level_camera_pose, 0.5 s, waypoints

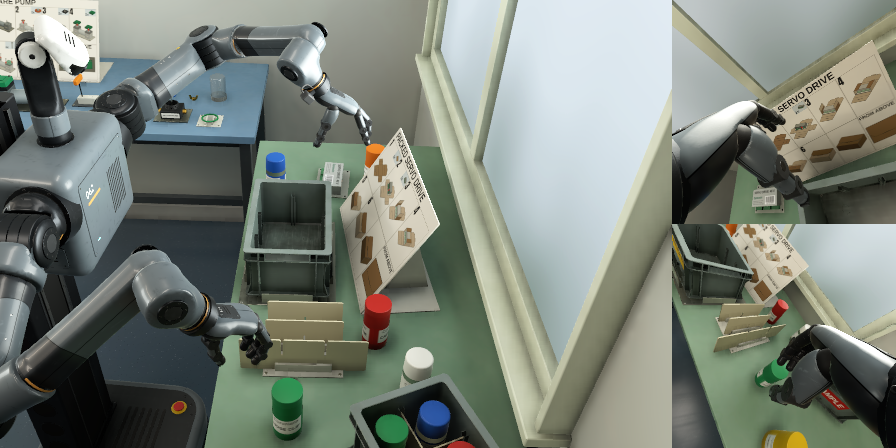R -137 810 686, -1 100 -1, 84 1 54, 32, tips 17 22 124, 26 69 125, 6 71 125, -15 71 121. L 46 720 1259, 0 100 0, -97 0 -24, 96, tips 17 13 122, 29 -106 123, 6 -107 125, -18 -107 121. Base. Camera 1894, 3 61 79, 100 -4 0
R466702422499600499584501554032t500500500i500500500m500500500r500500500 L512680565500600500403500476096t500500500i500500500m500500500r500500500 B500500500

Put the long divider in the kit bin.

R475710434500600500559500581017t500508499i500494499m500496499r500497500 L513680594500600501408500460096
